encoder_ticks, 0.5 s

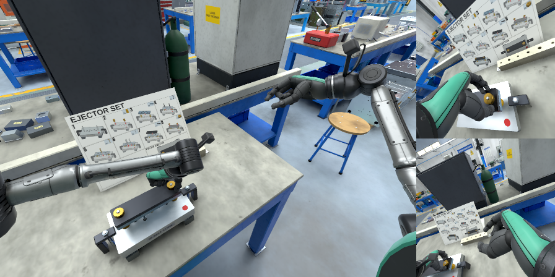R joints 21 44 14 93 88 -76 24, 517 -329 365, 6 84 -54, 100 -8 0, 16, tips 15 25 124, 15 68 125, 6 44 74, -10 40 66, -22 39 60. L joints 76 12 -98 89 43 -98 121, 470 -4 145, 0 -1 -100, -76 -65 1, 36, tips 15 -21 124, 24 -72 126, 7 -72 125, -10 -40 66, -21 -39 60. Torso joints 370. Base. Head -15 39. Camera 93 -22 638, 73 -20 -65, -26 -97 1
2287,2546,2202,3106,3047,1186,2323,16,15,25,124,15,68,125,6,44,74,-10,40,66,-22,39,60,2908,2181,936,3060,2538,933,3427,36,15,-21,124,24,-72,126,7,-72,125,-10,-40,66,-21,-39,60,370,0,0,2048,1878,2492

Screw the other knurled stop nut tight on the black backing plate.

2287,2546,2201,3107,3046,1186,2323,15,15,26,124,15,69,125,6,44,74,-10,40,65,-21,39,59,2910,2189,933,3066,2534,944,3413,24,15,-27,124,24,-65,126,6,-66,125,-10,-40,66,-21,-39,60,370,0,0,2048,1878,2491
